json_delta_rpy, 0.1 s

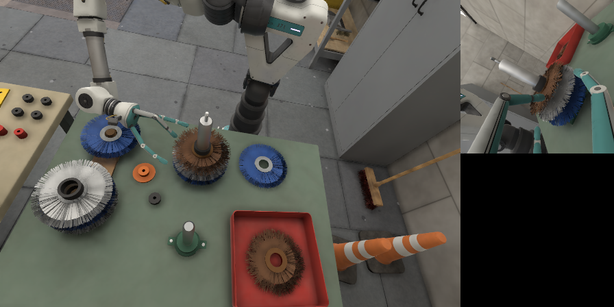R 360 -239 145, 10 99 -6, -1 -6 -100, 124, tips 0 13 191, 83 48 200, -83 48 200. Base. Camera 786 -73 782, -54 3 -84, -22 96 17

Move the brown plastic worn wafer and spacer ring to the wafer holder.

{"arm": {"position": {"x": 1.1, "y": 12.0, "z": -0.2}, "rotation": {"roll": 0.2, "pitch": 0.1, "yaw": 0.3}}}
